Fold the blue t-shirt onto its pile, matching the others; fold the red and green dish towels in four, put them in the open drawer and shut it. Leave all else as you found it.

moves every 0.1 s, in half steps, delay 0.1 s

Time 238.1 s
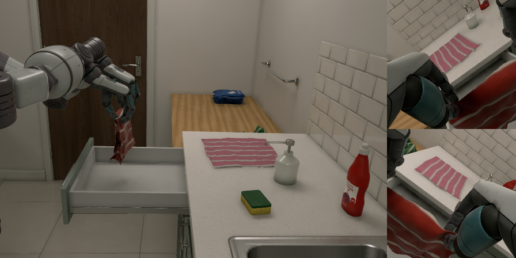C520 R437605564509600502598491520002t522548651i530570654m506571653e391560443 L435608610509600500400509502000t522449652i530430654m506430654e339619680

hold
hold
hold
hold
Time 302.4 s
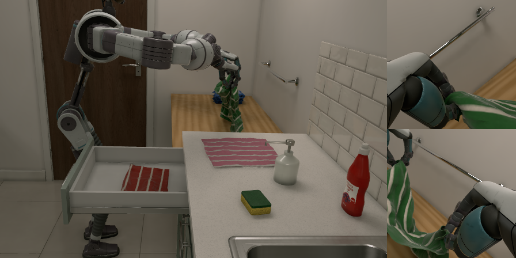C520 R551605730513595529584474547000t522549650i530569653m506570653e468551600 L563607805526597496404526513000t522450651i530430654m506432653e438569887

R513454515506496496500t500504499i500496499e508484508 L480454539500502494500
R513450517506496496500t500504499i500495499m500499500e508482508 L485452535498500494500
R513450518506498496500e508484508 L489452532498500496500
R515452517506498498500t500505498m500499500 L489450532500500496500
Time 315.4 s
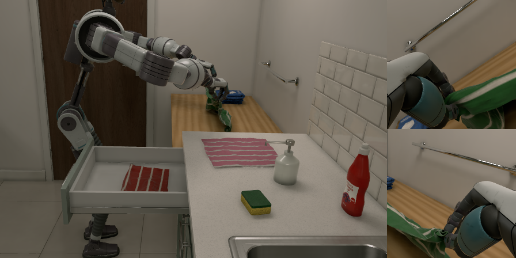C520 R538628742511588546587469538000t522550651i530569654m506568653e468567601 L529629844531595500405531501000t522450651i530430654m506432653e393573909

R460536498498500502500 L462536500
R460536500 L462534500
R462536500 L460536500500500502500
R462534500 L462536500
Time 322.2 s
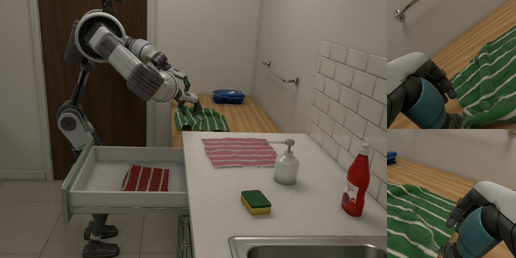C520 R500648738504591540596485523030t521533653i530583654m506583655e458579596 L483647849515599500401515500030t522467653i530417655m506416654e358566913

hold
hold
hold
R528498505494500498500t500502500i500499500m500498500 L504500462500502502500t500499500i500502500m500502500e532510499
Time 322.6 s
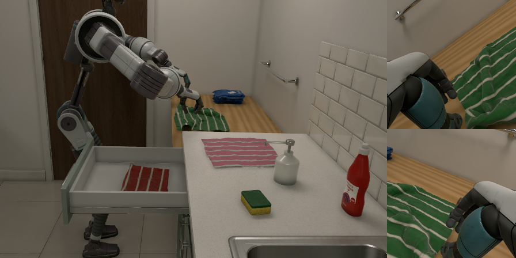C520 R502646738504593537596486523030t521533653i530583654m506583655e461579599 L483645849514599500401514501030t522467653i530417655m506416654e357564913

R559500512488498498500t500503499i499500500m500499499 L509500422500504504500t500498500m500501500
R575500513484498501500t500507499i500498500m500498500e548494536 L514502403500506504500t500494499i500504499m500502499
R577500513484500501500t500501500e548492536 L514504403500506504500t499500500i500501500m500501500
R573498513486500501500t500503500m500499500e544494538 L510502404500506502500t500497499i500503499m500502499
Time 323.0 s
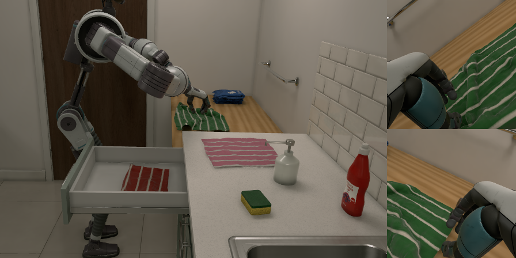C520 R513646740504596528596488525024t522537653i530582654m506582654e467578603 L485645833512599500401512504025t522464653i530420654m506418654e367569913

R569496513486498499500t500497500e540494538 L508500404500506502500t500502501i500499501m500500501
R569498511486498499500e540494538 L506502404500506502500
R571498511486500499500t500497500 L510500404500506502500
R573500513486500499500 L510502404500506504500
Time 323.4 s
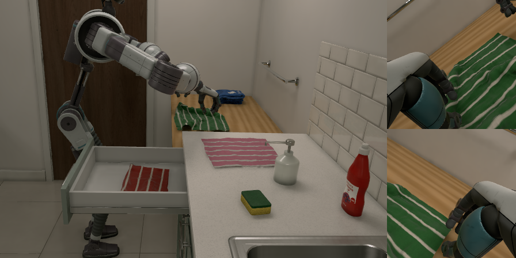C520 R528646742504598518596491527025t521535653i530581654m506581654e476577611 L486645813511599500401511508026t521465653i530419655m506418655e384579909

R571498513486498499500 L510502404500506504500e591544462
R550506510488498500500 L508510406e588544456
R530514509492500500500 L504516406500504502500e584548451
R520518509494500498500 L504518406500504502500e580550447
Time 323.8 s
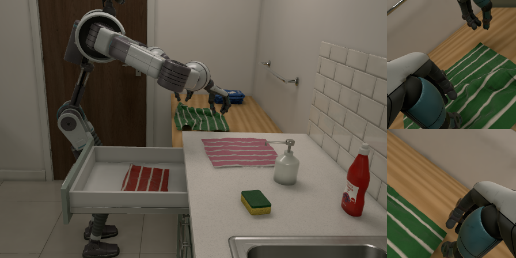C520 R541647745503600509596494529026t521535653i530581654m506581654e484576620 L489647792508600499401508512027t521466654i530419655m506418655e403589901

R520518507494500498500 L502520406500504502500e578550441
R522516509494498500500 L504520408500504502500e576548437
R522518509494498500500 L504522408500504502500e571546433
R522516509494500500500 L504520406500504502500e569544427
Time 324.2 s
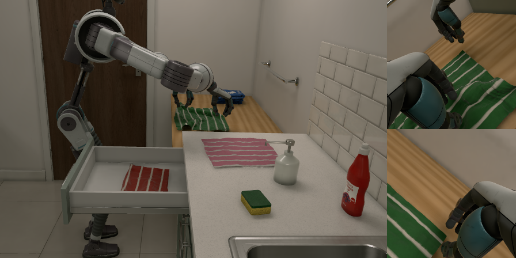C520 R546650746503600504595496530026t521535653i530581654m506581654e487578625 L489651772506600499401506515027t521466654i530419655m506418655e420600889

R520516507494500500500 L504520410500504502500e563540427
R514520503 L501522430e544532442
R506522502 L500524454500502502500
R502522502 L499524466
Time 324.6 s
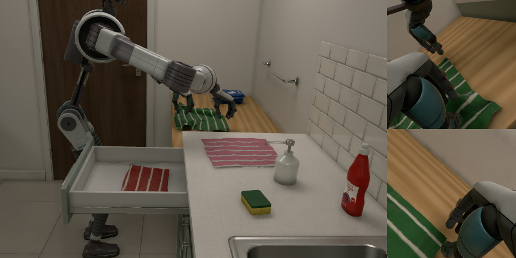C520 R549655747503600501595497530026t521535653i530581654m506581654e490579629 L490656756505600499402505517027t521466654i530419655m506418655e433608874

R500524502 L499526468
R502524502 L499526464500502500500
R504520500 L501524468500502500500
R502514498 L501516478
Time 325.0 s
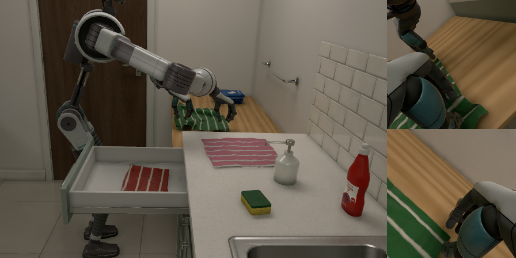C520 R550659748503600501595497530026t521535653i530581654m506581654e489581630 L489661748504600500402504518027t521466654i530419655m506418655e435613867

hold
hold
hold
R502520504e504502508 L500518502e498502502
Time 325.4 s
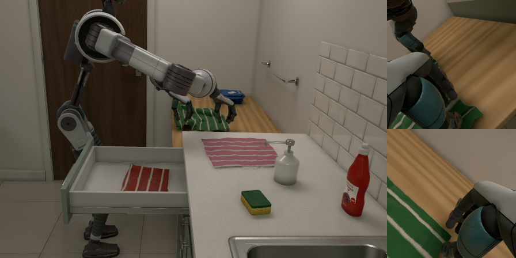C520 R550660748503600501595497530026t521535653i530581654m506581654e489582630 L490662746504600499402504518027t521466654i530419655m506418655e436615865

R504538506 L502538500e494508500
R504548508 L504548500
R504542508 L504542500
R502530504 L502530500
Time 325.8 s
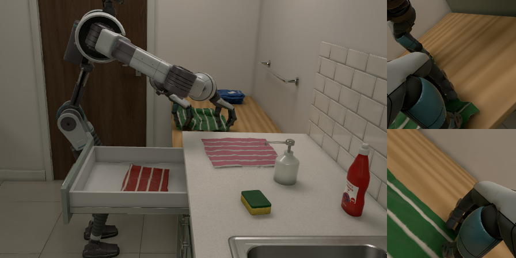C520 R551668749503600501595497530026t521535653i530581654m506581654e490584632 L490670746504600500402504518027t521466654i530419655m506418655e435616865

R500516500 L498518500
R500510500 L498512500
R500512500 L500512500
R500512500 L502510500
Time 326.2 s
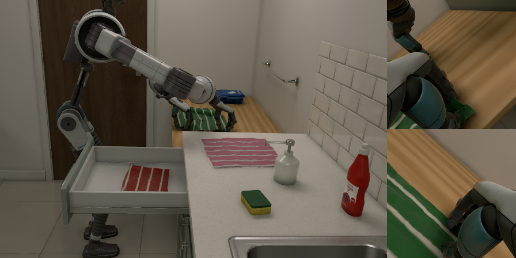C520 R551672749503600501595497530026t521535653i530581654m506581654e490587634 L490674746504600499402504518027t521466654i530419655m506418655e433619865

R500510500 L502510500
L500508502
hold
hold
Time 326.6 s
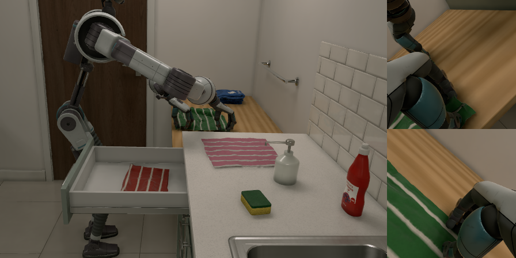C520 R551673749503600501595497530025t521535653i530581654m506581654e489588634 L490675746504600499402504518026t521465653i530419655m506418655e433619864

Rt500499501
Rt500500501m500499500 L502508502500500500500t500499500i500502500m500502500
Rm500500501 Lt500498500
Rt501505499i500496500m500498500
Rt501510498i500493499m500496499
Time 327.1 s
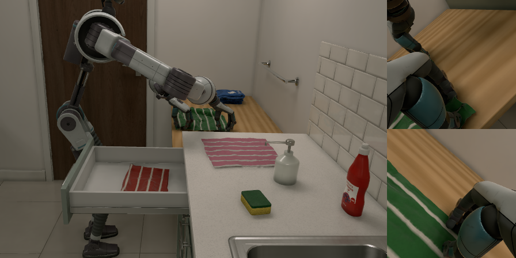C520 R551673749503600501595497530025t521536653i530581654m506581655e490588634 L490675746503600499402503518024t521464653i530421655m506420655e433619864

Rt502512497i500492498 Lt500498500i500502500m500502500
R504506500500500498500m500496499 Lt501497499i500504499m500502499
Rt501506498i500497499 Lt501492498i500506498m500503499
R502504500 Lt501488497i500508497m500504498
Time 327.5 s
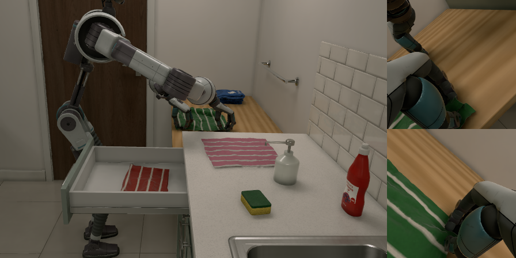C520 R551673749503600501595497530008t523546651i530573653m506576653e489588634 L490675746503600499402503518020t521463653i530423655m506422654e433619865

Rt500502500m500499500 Li500506498
Ri500499500m500499500 Lt501493498
Lt500497499m500501500
Rt499499501i500500501 L500502500t500500501
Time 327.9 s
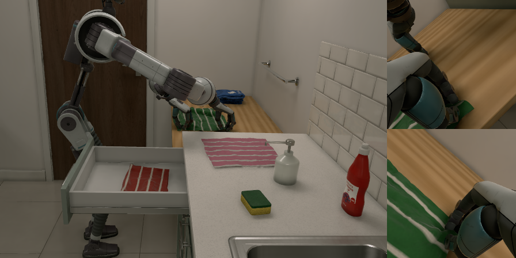C520 R551673749504600501595496530005t523548650i530572652m506575653e489588634 L490675747503600499402503518006t522453650i530430652m506424653e433619865

Rm500498500 Lt500499500i500501500
Rt499502500i500498500 Lt500498500i500502500m500502500
Rt500503499i500497499m500497499 Lt500497499i500503500m500503500
Rt500504499 Lt500497499
Ri500497499 Lt500496499i500503499m500503499
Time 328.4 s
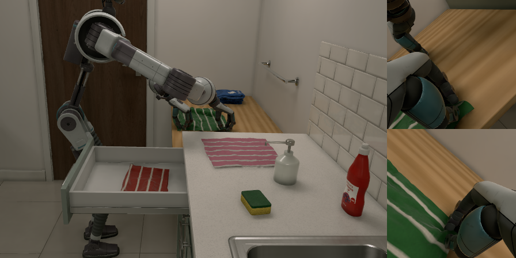C520 R551673749504600501595496530002t523549651i530570653m506573653e489588634 L490675747504600499402504518005t522452651i530430653m506425654e433619865

Rm500498500 Li500503499m500503499
hold
Lm500502500
Rt499503499 Lt500497500
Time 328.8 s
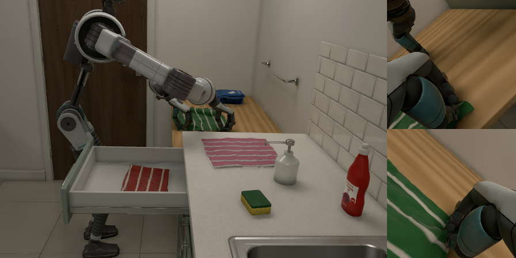C520 R551673749503600501595496530000t523550650i530568652m506571653e489588634 L490675747504600499402504518001t522451650i530431653m506427653e433619865

Rm500499500 Li500504499
hold
R500504500 Lt500496499i500505499m500502500
hold
Rt500502500
Lt500495498i500506498m500502499
Ri500499500
Ri500498500m500499500
Rt500502499m500498500 Lt500495499
Rt500503499
hold
Ri499498500 Lm500501500
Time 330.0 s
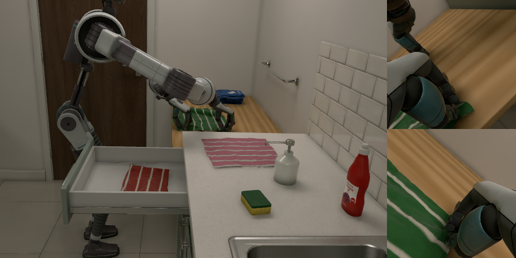C520 R551673749504600501595496530000t522552650i530567653m506570653e489588634 L490675747504600499402504518000t522450651i530431654m506431653e433619865

L502502500
R500500500 L502498500
R500494498i500498499m500498499 L502492500m500501500
R502490498t500503499 L500488500t500495498m500501500
R500486500i500497499 L500486500e508488502
R500486502 L500488500i499507498
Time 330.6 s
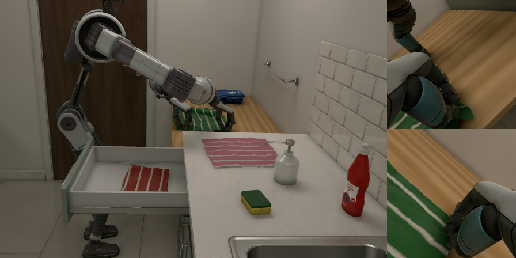C520 R551672749504600501595496530000t522553650i529568653m506568652e489588633 L490673747503600499402504518000t522450651i530431654m506432653e433619865

R502484502t500493503i500504502m500502502 L500486500
R504476504t500496503i500500501m500499502e506484502 L500478502
R508464508500498498500i500498501e508478502 L504464506500502498500
R510458510t500503501i500496500m500496500e508478502 L506458508500502496500
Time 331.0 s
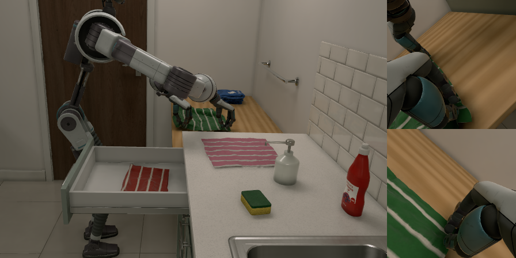C520 R552667750504600501595496530001t522548653i529569654m506568654e490586633 L490669747504600499402504518000t522450651i529432654m506432653e434617865

R510462510t500504500i500496500m500497500e508482502 L504460510
R508466508t500504498i500498499m500498499 L504464508500502498500
R504480504t501509497i500494498m500497499 L502480504
Rt501507498i500495498
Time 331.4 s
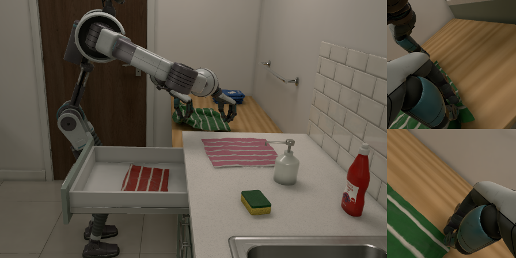C520 R553660752504600501595495531000t521551653i529566654m506565654e492582634 L491661749506600499402506520000t522450651i529432654m506432653e436613868

Rt500503499i500497499m500499500
L500500500
Rt500503499
hold
R498504500t501500500i500501500m500503501
R498512498500502500500t500491501i500509501m500512501
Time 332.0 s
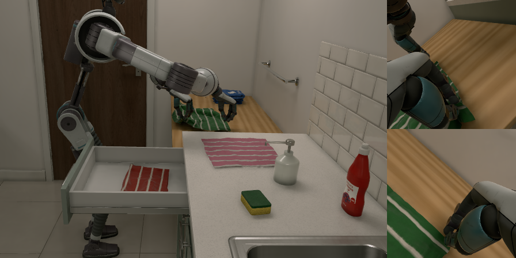C520 R553659752504600501595495531000t521551653i530566654m506564654e492581634 L491661749506600499402506520000t522450651i529432654m506432653e436612868

R498516498500504502500t500481501i500514500m500520501
R498518500500506502500t500480500i500518500m500519500
R496516500
R496518500500504500500
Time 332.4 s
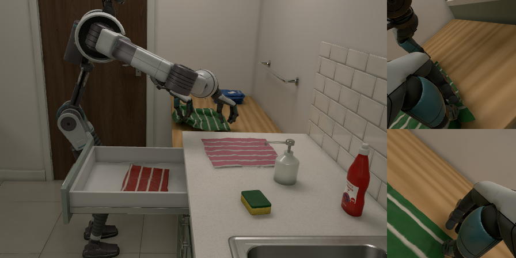C520 R553662751504600501596496528029t521533653i530582655m506584654e492583635 L491661749506600499402506520000t522450651i529432654m506432653e436612868

R496518498500504502500m500502500
R496518498498504502500i500501500
R498516498498504500500
R498516500500504500500
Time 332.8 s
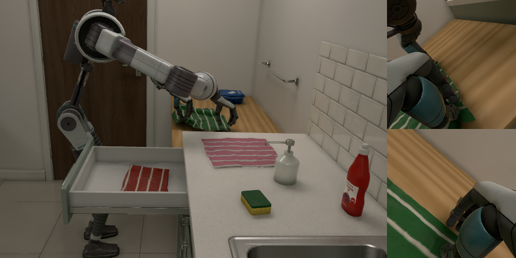C520 R552666751503600501597497525037t521530653i530586655m506587654e491585636 L491661749506600499402506520000t522450651i529432654m506432653e436612868

R498518500500506502500
R496518498
R496516500500502500500
R498514500500502500500e502502504
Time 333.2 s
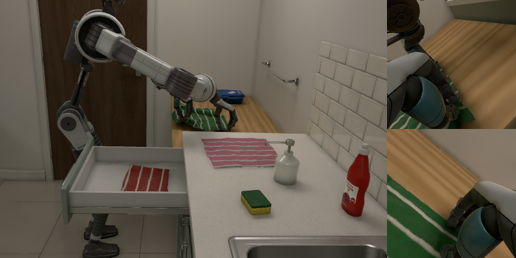C520 R552670751502600500597498522037t521529653i530587655m506587654e491588637 L491661749506600499402506520000t522450651i529432654m506432653e436612868

R500512500e502500504
R502512500e500502502
R500512500
R500514500
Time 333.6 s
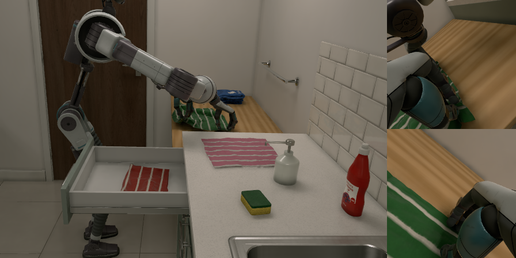C520 R552672751502600500598498522037t521529653i530587655m506587654e491588637 L491661749506600499402506520000t522450651i529432654m506432653e436612868

R500510500
hold
hold
Rt500499501
hold
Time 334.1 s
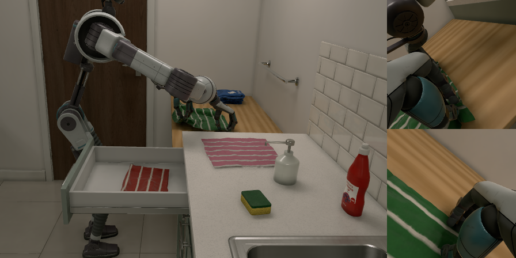C520 R551673751501600500598499522037t521530653i530587655m506587654e491589638 L491661749506600499402506520000t522450651i529432654m506432653e435612868

Rt501499501
Rt501500500i500499500
Rt501505499i500496499m500498499
Rt501509498i500494499m500497499
Rt501512498i500493499m500496499
Ri500495499
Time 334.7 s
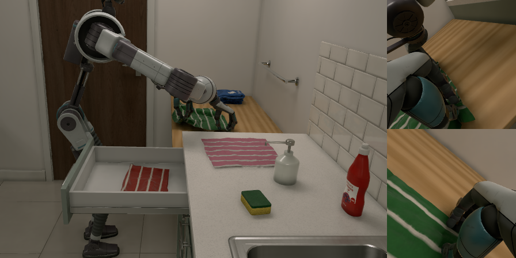C520 R551673751501600500598499522029t521534652i530582654m506585654e491589638 L491661749506600499402506520000t522450651i529432654m506432653e435613868

R502508500t501507499i500496499m500497500
Rt501505499i500497499m500497500
R502508500
Rt501504500i500498500m500498500
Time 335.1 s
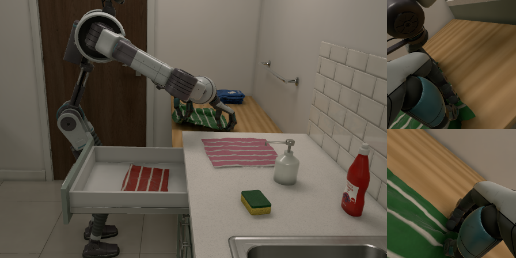C520 R551673751501600500598499522018t522541651i530577653m506581653e491589638 L491661749506600499402506520000t522450651i529432654m506432653e436612868

Rt500504500i500498500m500498500
R504508500i500498500
R504508500t500505499i500497500m500498500
Rm500498500
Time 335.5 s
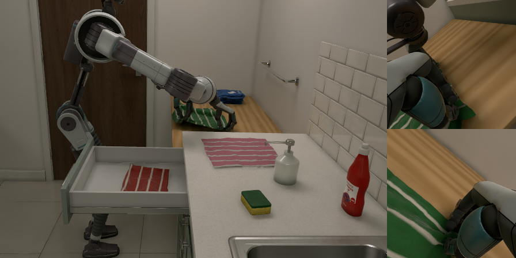C520 R552673751501600501598499522015t522542651i530575653m506579653e491589638 L491661749506600499402506520000t521450651i529432654m506432653e436612868

Rt501506499i500498500m500498500
Ri500498500m500498500
Rm500498500
R504508500t501506499i500498500m500498500
Ri500498500m500498500
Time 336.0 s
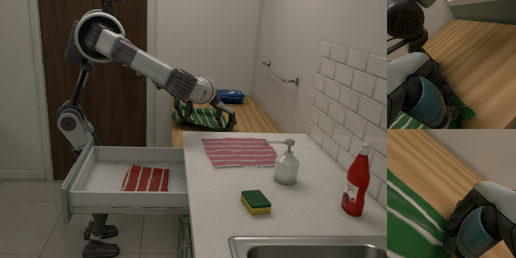C520 R552673751501600500598499522010t522544651i530573653m506576653e491589638 L491661749506600499402506520000t521450651i529432654m506432653e436612868

Ri500498500m500498500
Rt501507499i500497500m500498500
Ri500497499
Rm500498500
Rt501508498i500497499m500498500
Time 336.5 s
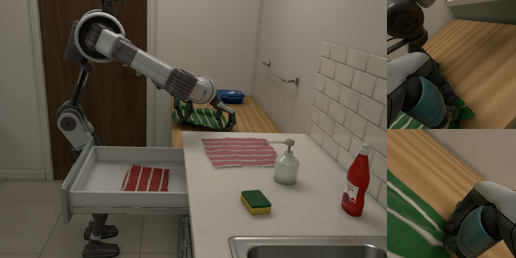C520 R552673751501600501598499522006t522545652i530570653m506574653e491589638 L491661749506600499402506520000t521450651i529431654m506432653e436612868

Rm500498500
hold
Ri500499500m500498500
Rt500507498i500499500
hold
Ri500498500
Rm500499500
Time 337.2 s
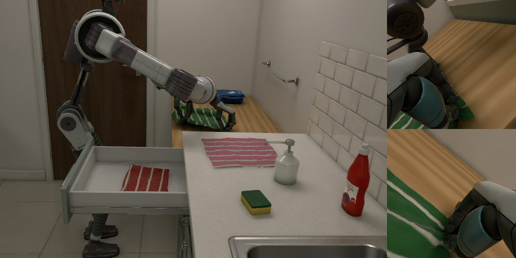C520 R552673751501600501598498522000t522548652i530567653m506571653e491589638 L491661749506600499402506520000t521450651i529431654m506432653e436612868

Rt500507498
hold
Ri500498499m500499499
R502506498
R502502498m500499500
R504496498
R502490500
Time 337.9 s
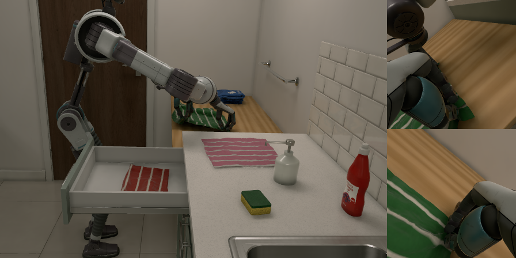C520 R552673751501600500598499522000t522549651i530567653m506569653e491589638 L491661749506600499402506520000t521450651i529431654m506432653e436613868

R500486500m500499500
R500486500
R502482500500498498500t501506498
R502474502
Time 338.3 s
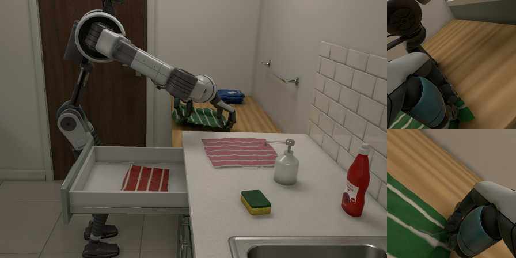C520 R552671751502600501598498522000t522550651i530568653m506569653e491588637 L491661749506600499402506520000t521450651i529432654m506432653e436612868

R502470502502496498500e504480492
R500468502502494498500
R500468500500494498500
R504464502500496498500
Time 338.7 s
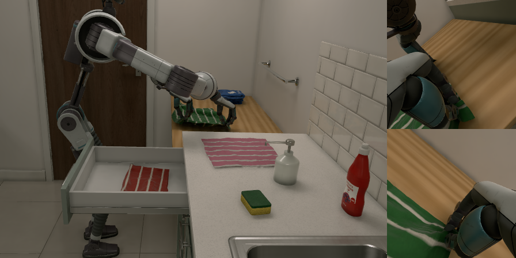C520 R552665752504600501597496525000t522550651i530568653m506569653e492585636 L491661749506600499402506520000t521450651i529432654m506432653e436613868

R502476502
R500490502
hold
hold
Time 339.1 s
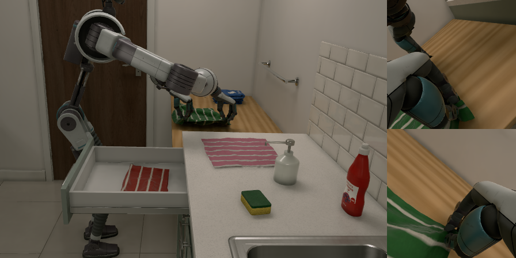C520 R553659752504600501596495526000t522550651i530568653m506569653e492583635 L491661749506600499402506520000t521450651i529432654m506432653e436613868

hold
R502496500500498498500 L500496500
R506480506 L504480504500500498500
R512460512502498496500 L508462510500500494500
R517450513502498496500e508476504 L512452512498502494500
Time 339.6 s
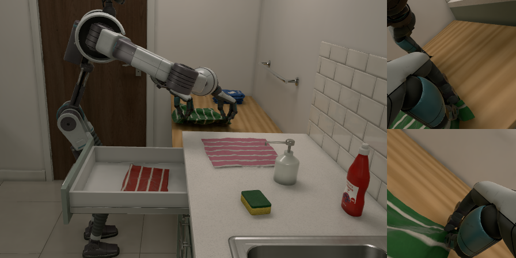C520 R554656753506600502596494527000t522550651i530568653m506569653e492582635 L492658749507600499402507520000t521450651i529432654m506432653e436612868

R517450513502498496500e510474506 L510452512498502494500
R517450515 L510450512498500494500
R515452513500498498500 L510452512500500494500e507474514
R517450513502498496500 L512450512500500494500e507470514
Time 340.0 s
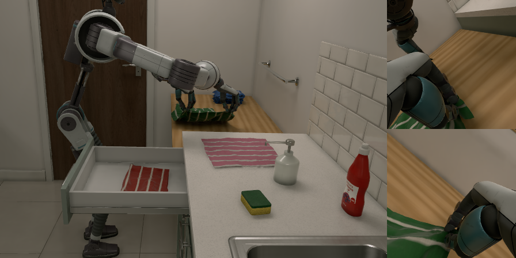C520 R557646756508600503596492528000t522550651i530568653m506569653e494578636 L495647752512599497403512520000t521450651i529431654m506432653e436608871

R519448513502498496500 L512450512498502494500e505472514
R517452513502498496500 L510452510498502494500e505476514
R517450513502496496500 L510452512498500494500
R517448513500496496500 L512450512500500494500
